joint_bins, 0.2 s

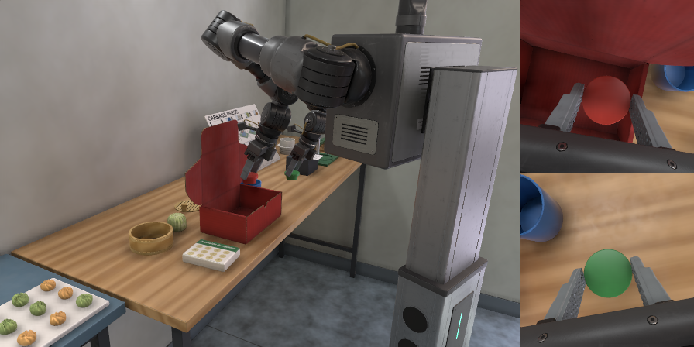R joints 91 23 -120 108 -47 -29 -35, 544 -132 97, 39 16 -91, 39 -92 0, 56. L joints 105 1 -127 120 -69 -21 49, 478 125 155, 39 16 -91, 39 -92 0, 56. Torso joints 851. Base. Camera -480 882 549, 73 -61 -31, -64 -77 2

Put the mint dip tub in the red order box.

128 128 128 128 128 128 128 107 119 129 124 121 131 120 121 107 128 128 128 128
